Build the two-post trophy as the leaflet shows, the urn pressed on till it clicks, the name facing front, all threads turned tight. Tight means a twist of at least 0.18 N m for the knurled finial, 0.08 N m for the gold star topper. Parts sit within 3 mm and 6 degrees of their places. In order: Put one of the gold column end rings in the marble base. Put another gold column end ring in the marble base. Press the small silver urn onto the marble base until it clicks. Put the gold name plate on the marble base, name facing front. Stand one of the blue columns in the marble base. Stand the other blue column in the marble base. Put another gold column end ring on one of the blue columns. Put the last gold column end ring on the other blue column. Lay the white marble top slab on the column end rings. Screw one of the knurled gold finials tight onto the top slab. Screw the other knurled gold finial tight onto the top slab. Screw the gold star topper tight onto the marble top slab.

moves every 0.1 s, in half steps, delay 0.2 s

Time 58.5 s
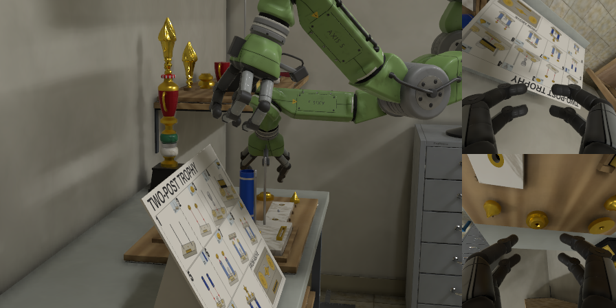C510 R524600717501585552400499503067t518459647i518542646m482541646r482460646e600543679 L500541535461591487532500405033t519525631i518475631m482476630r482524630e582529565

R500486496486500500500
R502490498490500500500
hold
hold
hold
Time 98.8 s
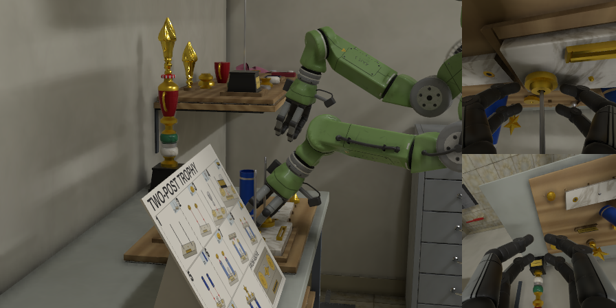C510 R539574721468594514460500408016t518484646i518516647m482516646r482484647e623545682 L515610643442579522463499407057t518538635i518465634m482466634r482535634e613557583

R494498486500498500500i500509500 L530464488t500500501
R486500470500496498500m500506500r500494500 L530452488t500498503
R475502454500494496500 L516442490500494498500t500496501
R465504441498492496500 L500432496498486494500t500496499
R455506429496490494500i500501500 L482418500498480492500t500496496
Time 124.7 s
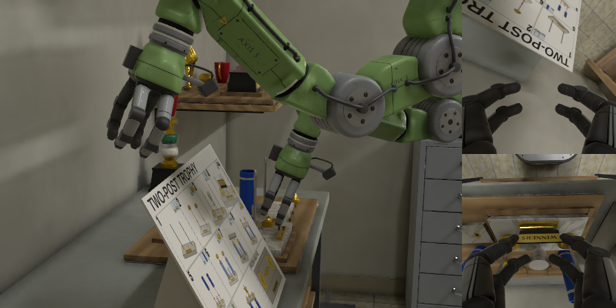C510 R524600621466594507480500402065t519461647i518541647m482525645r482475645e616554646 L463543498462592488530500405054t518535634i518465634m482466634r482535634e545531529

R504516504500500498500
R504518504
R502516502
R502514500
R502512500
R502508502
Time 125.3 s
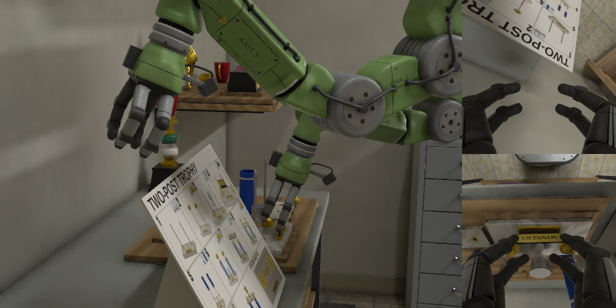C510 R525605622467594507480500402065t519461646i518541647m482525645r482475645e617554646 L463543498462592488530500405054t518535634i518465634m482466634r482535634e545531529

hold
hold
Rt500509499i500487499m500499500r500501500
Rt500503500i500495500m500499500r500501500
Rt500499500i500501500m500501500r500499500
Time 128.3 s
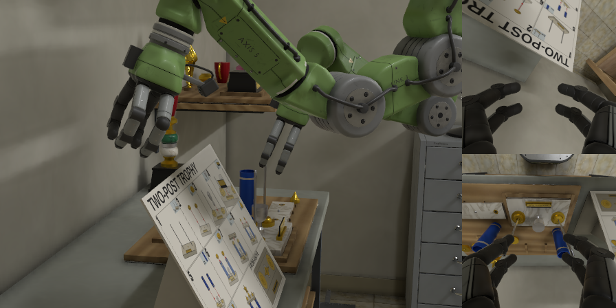C510 R517570623464593505485500401079t519453647i518547647m482547646r482453646e603549640 L464543498462592488530500405054t518535634i518465634m482466634r482535634e545531529

R448522513500498502500
R464520509500498504500
R484512506
hold
hold
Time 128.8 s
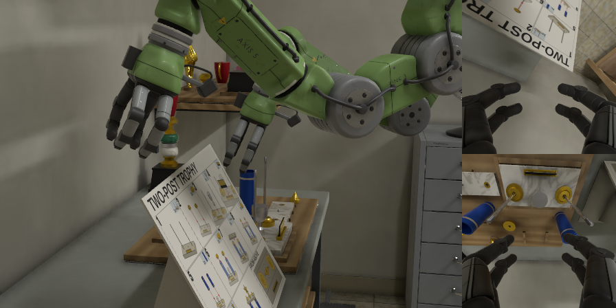C510 R504574626464593505486500401079t519453647i518547647m482547646r482453646e594549638 L463543498462592488530500405054t518535634i518465634m482466634r482535634e545531529

hold
B500499500
B500492500
B500480500
B501465500
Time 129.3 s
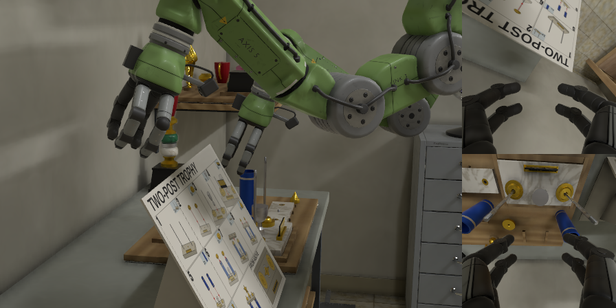C510 R504574627463593505486500401079t519453647i518547647m482547646r482453646e595549639 L463543499462592488530501405054t518535634i518465634m482466634r482535634e545531530

B501453500
R504500514 B501446500
B501443499
B501445499
B501452500
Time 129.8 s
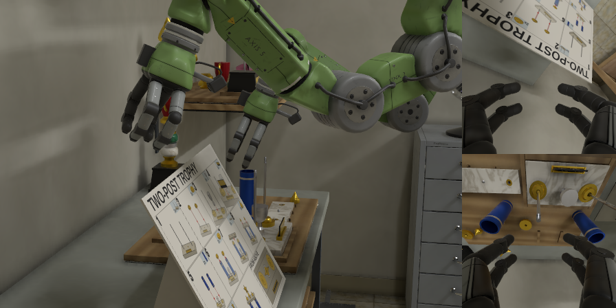C510 R508574649463593505486500401079t519453647i518547647m482547646r482453646e600549664 L468542521461591488530500405054t518535634i518465634m482466634r482535634e550531554

B501462500
B501475500
hold
hold
hold
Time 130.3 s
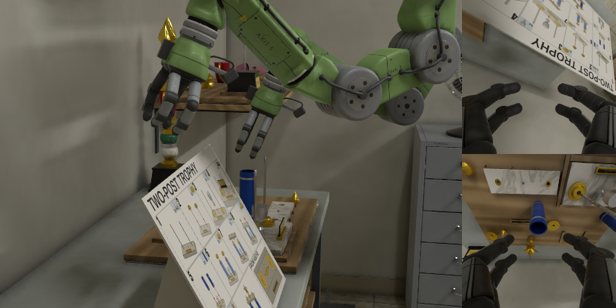C510 R512574670463593505486499401079t519453647i518547647m482547646r482453646e603549681 L471542542461591488530500405054t518535634i518465634m482466634r482535634e553531571

hold
hold
hold
hold
hold
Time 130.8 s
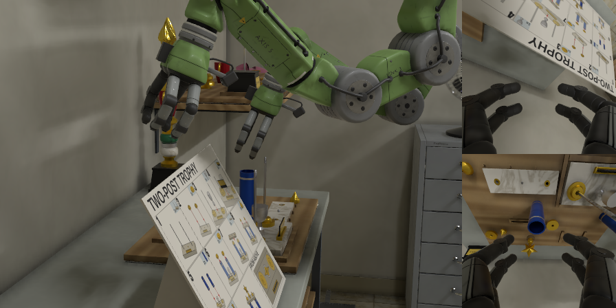C510 R512574668463593505486500401079t519453647i518547647m482547646r482453646e603549680 L471543540462592488530501405054t518535634i518465634m482466634r482535634e553531571

hold
hold
R502510498t500505500i500495500m500494500r500506500e496514500 Le492508498
R502520500t500511500i500489500m500488500r500512500
R502524502t500511500i500488500m500487500r500513500
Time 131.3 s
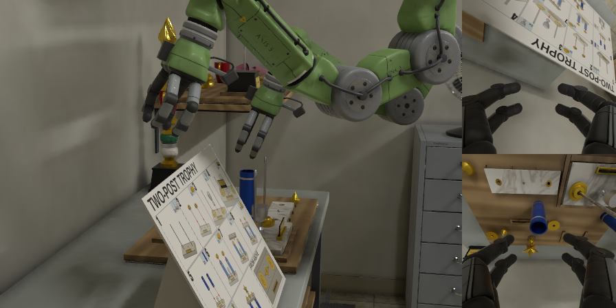C510 R512574668463593505486500401079t519453647i518547647m482547646r482453646e603550680 L471543541462592488530500405054t518535634i518465634m482466634r482535634e553532571

R502520502t500506500i500494500m500499500r500501500
R504522500t500504500i500494500m500494500r500506500
R502518500500498500500t500502500i500498500m500498500r500502500
R502512500i500497500
Rt500507499i500490498m500490499r500510499
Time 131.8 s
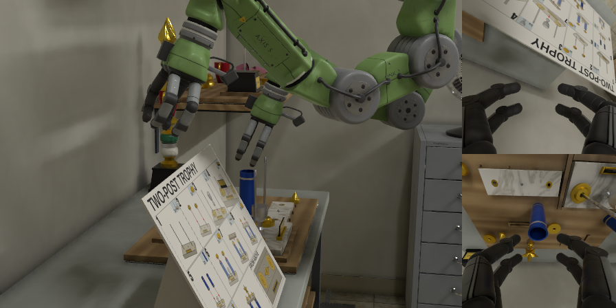C510 R512580668463593505486500401056t519464647i518536647m482537646r482463646e604553681 L471543541461592488530500405054t518535634i518465634m482466634r482535634e552532571

Rt500501500i500498500m500498500r500502500
Rt500506499i500492499m500492499r500508499
Rt500498501i500504501m500503501r500497501
Rt500499500
hold
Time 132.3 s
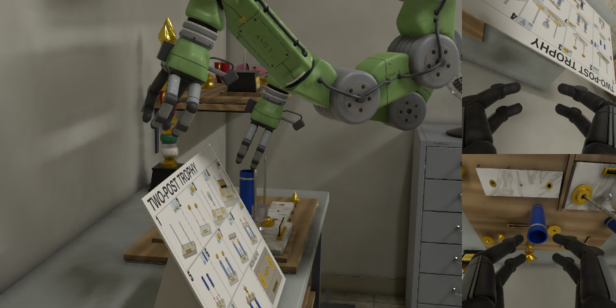C510 R512581668463593505487500401044t519469646i518529646m482529646r482471646e604553681 L471543541462592488530500405054t518535634i518465634m482466634r482535634e552532571

Ri500502500m500502500r500498500
R502502502
R502516504
R504534504
R504542504
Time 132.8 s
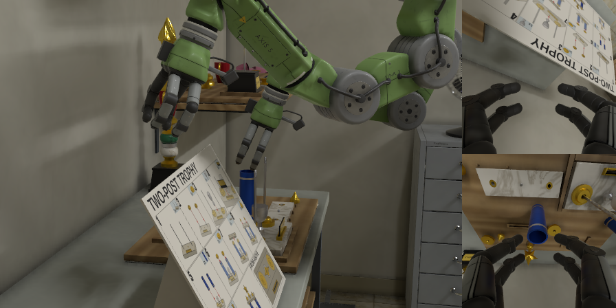C510 R512582668463593505487500401050t519467646i518533647m482533647r482467647e605553681 L471543541462592488530500405054t518535634i518465634m482466634r482535634e552532571

R504540504
R502534502
R502526502500502502500
R502516500
hold
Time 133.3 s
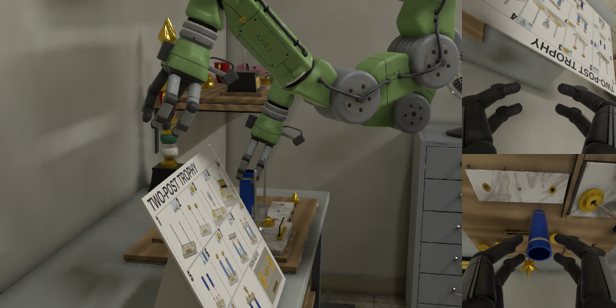C510 R512592669463593505487500401050t519467646i518533647m482533647r482467647e608555682 L471543541462592488530500405054t518535634i518465634m482466634r482535634e552532571

hold
hold
R502498502t500505500i500494500m500494500r500506500
Rt500511500i500489500m500489500r500511500
Rt500512500i500488500m500488500r500512500
Rt500512500i500488500m500488500r500512500
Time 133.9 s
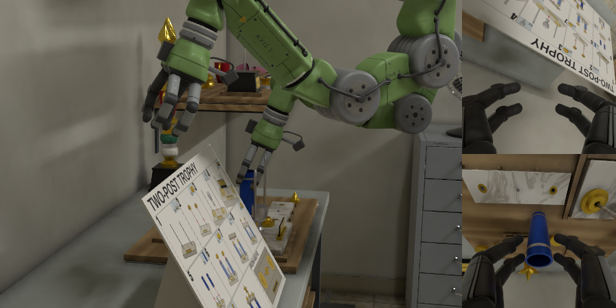C510 R512593669463593505486500401041t519472646i518529647m482529647r482471647e608555682 L471543541462592488530500405054t518535634i518465634m482466634r482535634e552532571

Rt500501500i500497499m500497499r500503499
Rt500505498i500492497m500492497r500508497
Rt500509496i500486494m500486494r500514494
Rt500512496i500483494m500484494r500517494
Rt500508498i500488497m500489497r500512497
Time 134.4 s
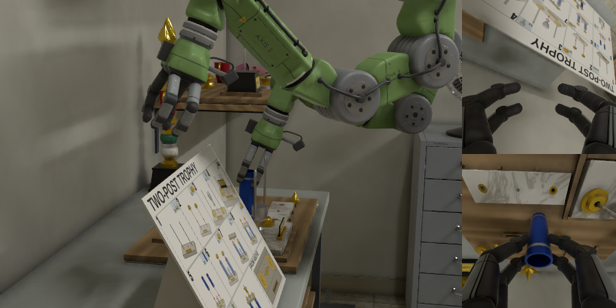C510 R512593669463593505486500401023t519480646i518520646m482519645r482481646e608555682 L471543541462592488530500405054t518535634i518465634m482466634r482535634e552532571

Ri500488496m500490497r500511497
hold
hold
R502480502t499507497
R502462502
R502452500
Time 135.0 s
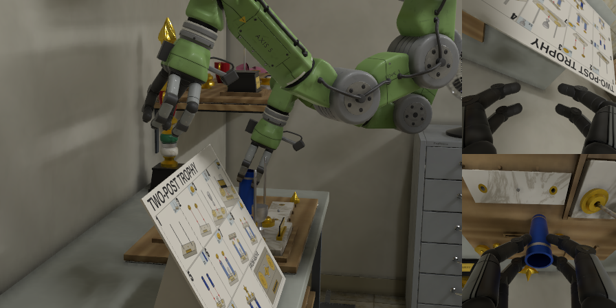C510 R512591669463593505486500401022t519481646i518519646m482519645r482481646e608555682 L471543541462592488530500405054t518535634i518465634m482466634r482535634e552532571

R504448496
R504436492
R506426490i500487495m500489496r500512496
R506414488t500509497i500485495m500487496r500514495
R506404486500502500500t500511496i500483494m500485495r500516494
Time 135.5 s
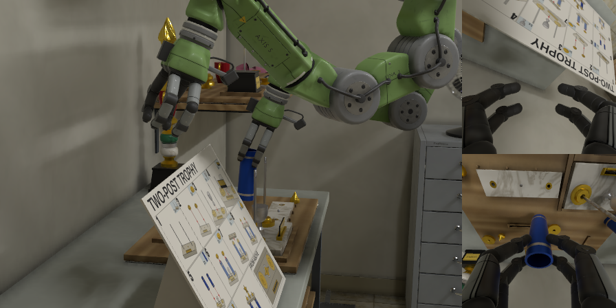C510 R513574667462592505486500401022t519481646i518519646m482519645r482481646e603552680 L471543541462592488530500405054t518535634i518465634m482466634r482535634e552532571

R506396484i500482493m500484494r500517494
R507396480500502498500
R511400472500502498500
R515406462500502500500
R521434443500502500500
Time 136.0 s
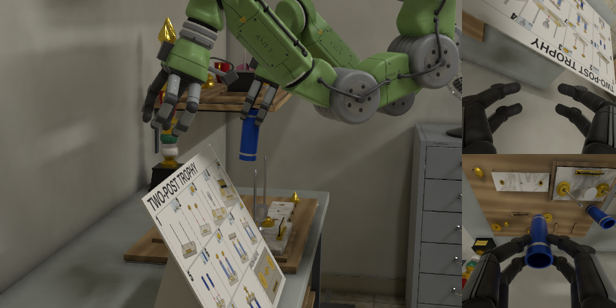C510 R514550662463593506485500401021t519482646i518519646m482518645r482482646e595540677 L471543541462592488530500405054t518535634i518465634m482466634r482535634e552532571

R524466427t499509497i500485494m500488496r500513495
R524496427500502500500t499506498i500488496m500491498r500510497
R520512439 L502498502
R517520454m500490497
R513518468
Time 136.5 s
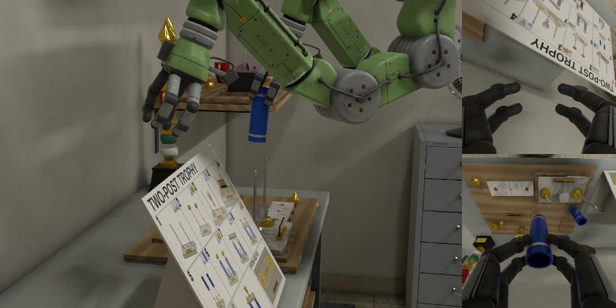C510 R519543644463592507483501401022t519481646i518519646m482519646r482482646e593533672 L471543541462592488530500405054t518535634i518465634m482466634r482535634e552532571

R510512484t500508497i500487495m500489496r500511496
Re518466512
hold
hold
hold
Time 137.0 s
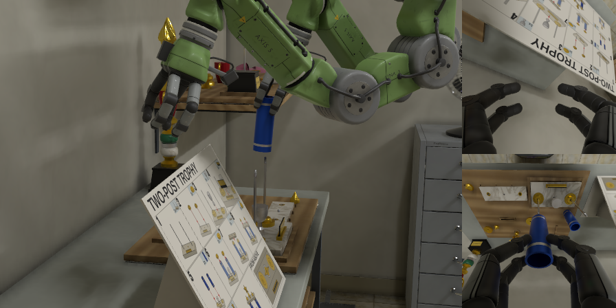C510 R521545640463593507483500401022t519482646i518519646m482518646r482482646e594535670 L471543541462592488530500405054t518535634i518465634m482466634r482535634e552532571

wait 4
R504498504
hold
Re518462514
hold
hold
R502504502500502496500
R500508502498502492500
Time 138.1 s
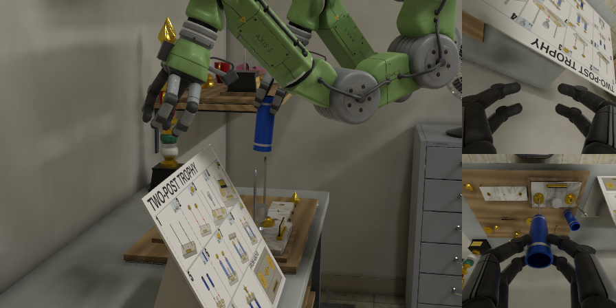C510 R521545640463593507483500401022t519482646i518519646m482518646r482482646e594535671 L471543541462592488530500405054t518535634i518465634m482466634r482535634e552532571

R500510500498500490500
R500510500498500490500
R502514502
R502518502500500496500
R502522502500500498500e504508504
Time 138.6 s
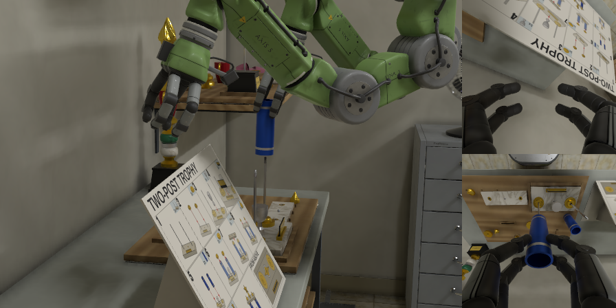C510 R520548640470595506482500402022t519482646i518519646m482518646r482482646e592533670 L471543541462592488530500405054t518535634i518465634m482466634r482535634e552532571

R502526502e510510506
R504540502e512522508 Le498498500
R504550502
R502560500
R502566500t499507497i500488495m500490497r500510497
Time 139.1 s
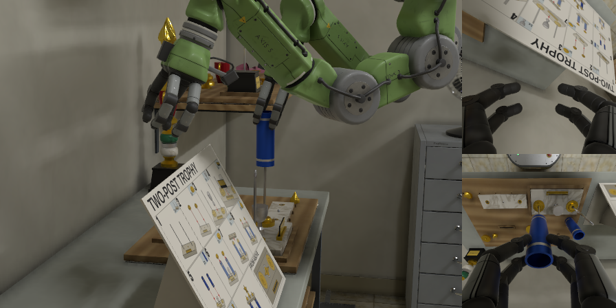C510 R520557640471596506482501402022t519482646i518519646m482518646r482482646e594538672 L471543541462592488530500405054t518535634i518465634m482466634r482535634e552532571

R502568502t499508497i500487495m500489496r500511496
R504568502t499509496i500485494m500487495r500513495e520528511
R504562502t500511496i500483493m500485495r500515495
R504556502i500482492m500484494r500516494
R502544502i500482493
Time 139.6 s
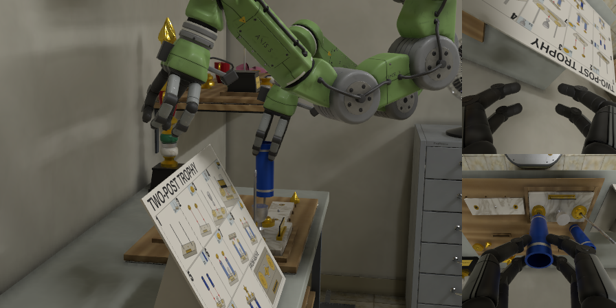C510 R520575640471596506482501402021t519482645i518519646m482518646r482482646e598547674 L471543541462592488530500405054t518535634i518465634m482466634r482535634e552532571

R504534502
R504526502
R502520502
R502512502
hold
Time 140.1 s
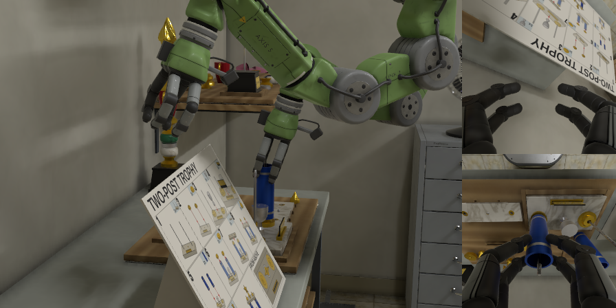C510 R520586640471596506482501402021t519482645i518519646m482518646r482482646e600550676 L471543541462592488530500405054t518535634i518465634m482466634r482535634e552532571

hold
Rt500506498i500491497m500492498r500508498
Rt500499500i500499500m500499500r500501500
Ri500501500m500501500r500499500
Rt500498500i500502500m500502500r500499500
Rt500498500i500502500m500502500r500498500
Rt500497500i500503500m500503500r500498500
Rt499491500i500509500m500509500r500491500
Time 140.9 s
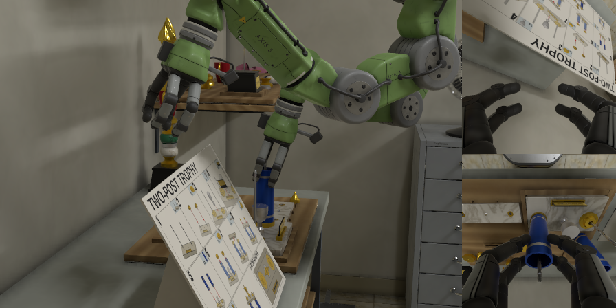C510 R520586640471596506482500402025t519480646i518521646m482520646r482480646e600550676 L471543541462592488530500405054t518535634i518465634m482466634r482535634e552532571

Rm500509500r500491500
Rt499494500r500493500
Rt500498501
hold
hold
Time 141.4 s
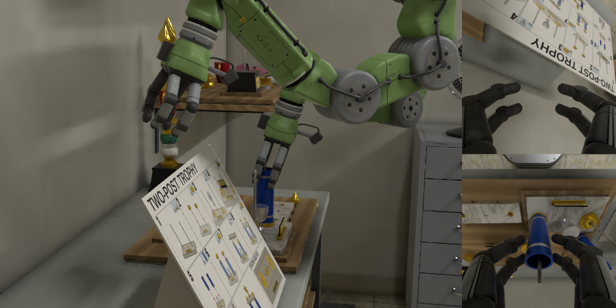C510 R520586640471596506482500402043t518470646i518530646m482530646r482471646e600550676 L471543541462592488530500405054t518535634i518465634m482466634r482535634e552532571

R502478500t500497500i500503500m500503500r500496500
R502458500
R502444502t500497500
R502440502500496502500
R500430500500492502500
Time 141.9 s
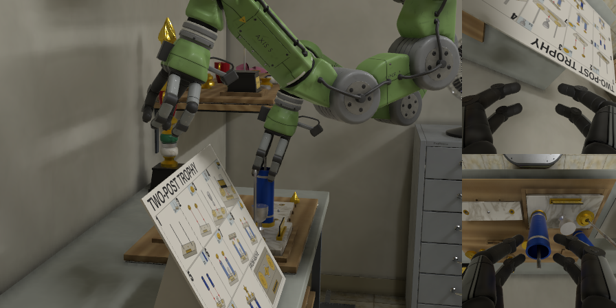C510 R520579640471595505482500402049t519468647i518532646m482532646r482467646e599548675 L471543541462592488530500405054t518535634i518465634m482466634r482535634e552532571

R496420492500488502500
R477426473500484504500
R459440451500482504500
R444464435502482504500
R438488426500482504500
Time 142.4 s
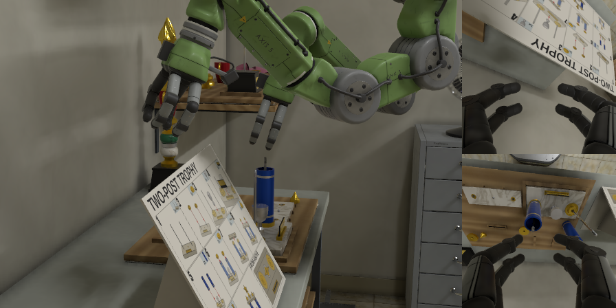C510 R514560632467594501496500400049t519467647i518533646m482533646r482467646e591540669 L471543541461591488530500405054t518535634i518465634m482466634r482535634e552532571

R438516426498482504500
R442536431498482506500
R453552441498482506500
R461562451496484506500
R471564463496486504500
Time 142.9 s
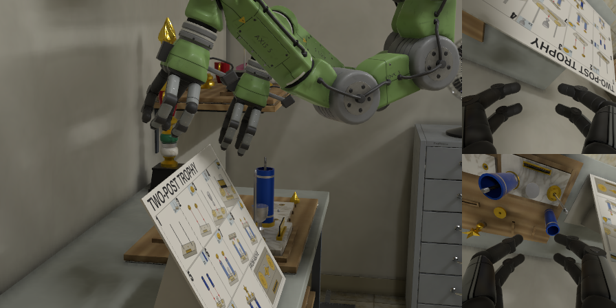C510 R499566615465594498511501401049t519467647i518533646m482533646r482467646e578539658 L471543541462592488530500405054t518535634i518465634m482466634r482535634e552532571

R479558473496488504500
R486548480496490504500
R490536486498494504500
R496520494498496502500
R502508500
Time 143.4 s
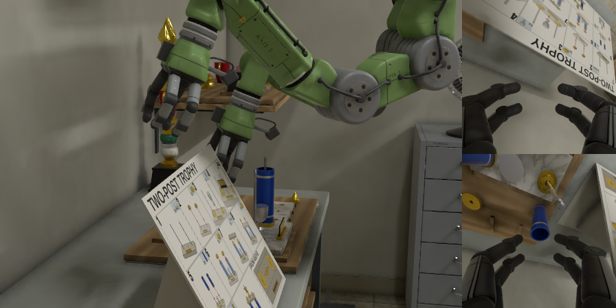C510 R492580607464593493520501402050t519467647i518533646m482533646r482467646e575542656 L471543541462592488530500405054t518535634i518465634m482466634r482535634e552532571

hold
hold
hold
R504518502
R504538502
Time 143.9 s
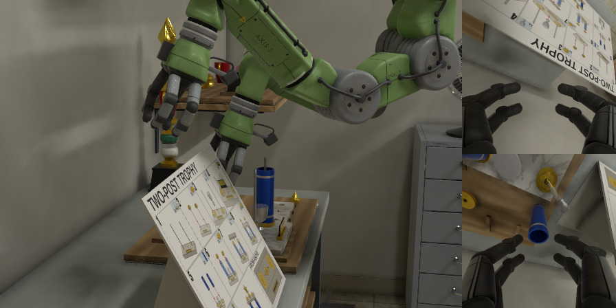C510 R492581607463593492521500402050t519467647i518533646m482533646r482467646e576542657 L471543541462592488530500405054t518535634i518465634m482466634r482535634e552532571

R504546504
R504542504500500502500
R502536502
R502526502
R504514502
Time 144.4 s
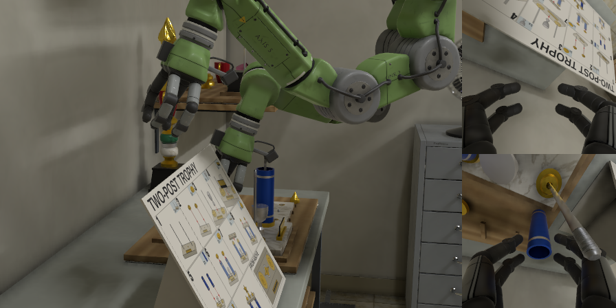C510 R493592607463593492521500402050t519467647i518533646m482533646r482467646e577545658 L471543541462592488530500405054t518535634i518465634m482466634r482535634e552532571

hold
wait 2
Rt500506500i500495501m500495501r500505501
Rt500511500i500490501m500490501r500510501
Rt500512500i500489500m500489500r500511500
Rt500512500i500488500m500488500r500512500
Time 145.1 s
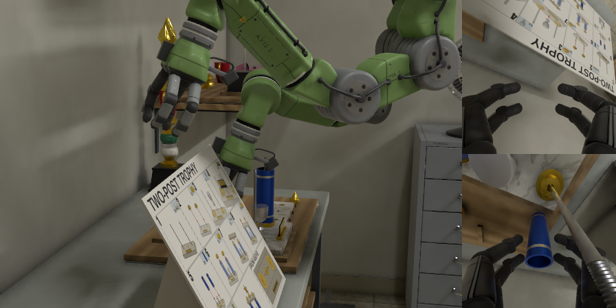C510 R493594607463593492521500402041t519472647i518529647m482529647r482470647e578545658 L471543541462592488530500405054t518535634i518465634m482466634r482535634e552532571

Rt500501499i500498499m500498499r500503499
Rt500505499i500492498m500492498r500508498
Rt500509496i500486495m500485494r500514495
Rt500514495i500481493m500480493r500519493
hold
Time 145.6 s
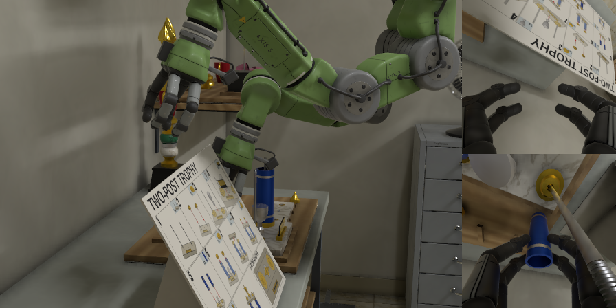C510 R493594607463593492521500402022t519481646i518519646m482520646r482480646e578545658 L471543541462592488530500405054t518535634i518465634m482466634r482535634e552532571

hold
R502480502
R502460502
R502446500i500483493
R506440500500498500500
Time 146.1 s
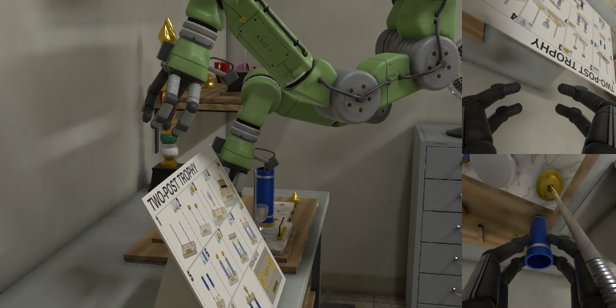C510 R493591608463592492521500402020t519482646i518518646m482519646r482481645e578545658 L471543541462592488530500405054t518535634i518465634m482466634r482535634e552532571

R508428502
R510418502500496500500
R512404500500496500500
R516394502500496500500
R518388502500496500500
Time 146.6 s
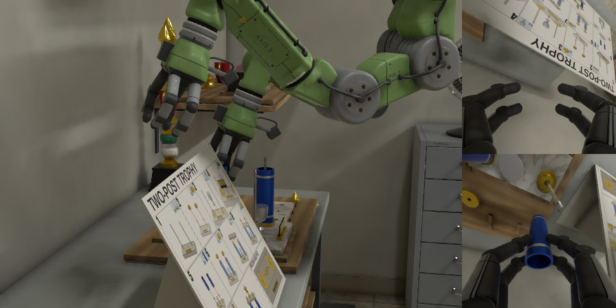C510 R494573607463592491523500403020t519482646i518518646m482519646r482481645e576540656 L471543541462592488530500405054t518535634i518465634m482466634r482535634e552532571

R522390501502494498500
R532398499502494498500
R546414499
R560456500500496500500
R566496500500496500500
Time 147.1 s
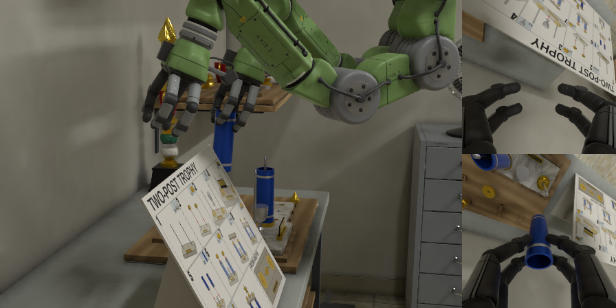C510 R500545607463592489528500404020t519482646i518518646m482519646r482481645e574529653 L471543541462592488530500405054t518535634i518465634m482466634r482535634e552532571

R556520501e536512515
R538524501502498498500
R520516501
hold
hold
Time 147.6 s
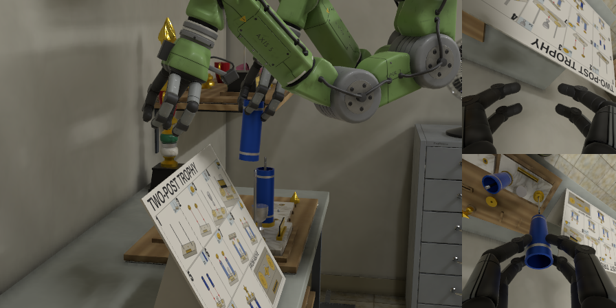C510 R513545607463592489530500405020t519482646i518518646m482519646r482481645e583532657 L471543541462592488530500405054t518535634i518465634m482466634r482535634e553532571

hold
R504498502
hold
hold
hold
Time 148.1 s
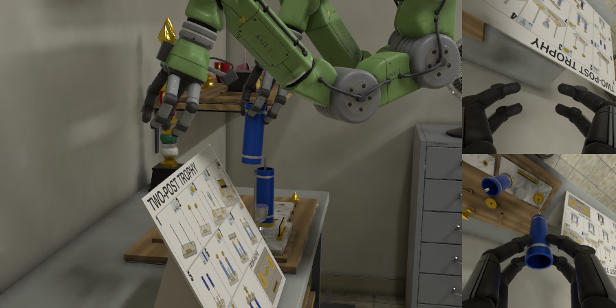C510 R514546607464593489530500405020t519482646i518518646m482519646r482481645e583532657 L471543541462592488530500405054t518535634i518465634m482466634r482535634e553532571

hold
R502504500500500496500
R502510500502500492500
R502512502504500492500
R502512502502500492500
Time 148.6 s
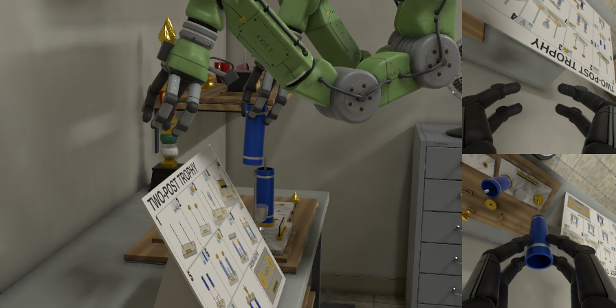C510 R514547607467594489530500405020t519482646i518518646m482519646r482481645e582532656 L471543541462592488530500405054t518535634i518465634m482466634r482535634e553532571

R504514500
R504518500
R502522502
R502528502t499510496i501482492m501484494r501516494
R502540502500500500500
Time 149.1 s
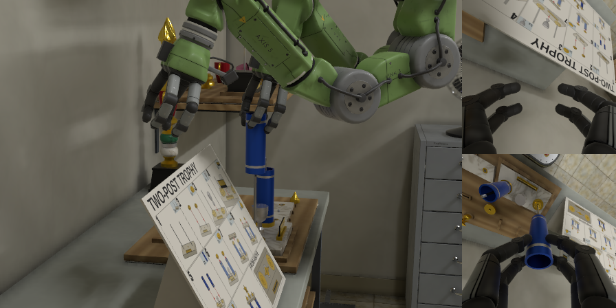C510 R514552606470595490530500405020t519482646i518518646m482519646r482481645e581533656 L471543541462592488530500405054t518535634i518465634m482466634r482535634e553532571

R504554502
R502562502
R502564502
R502566502
R504566502
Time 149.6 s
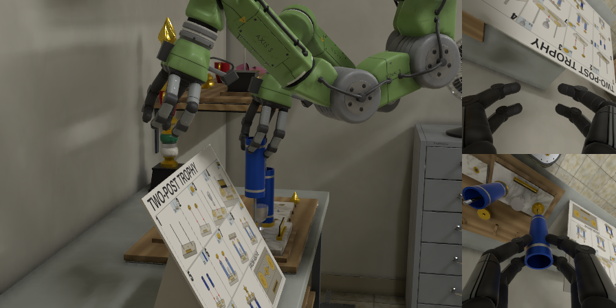C510 R514567607471595491530500405020t519482646i518518645m482519646r482481645e584540659 L471543541462592488530500405054t518535634i518465634m482466634r482535634e553532571

R504560502
R502552502
R502542500
R502532500
R502524502
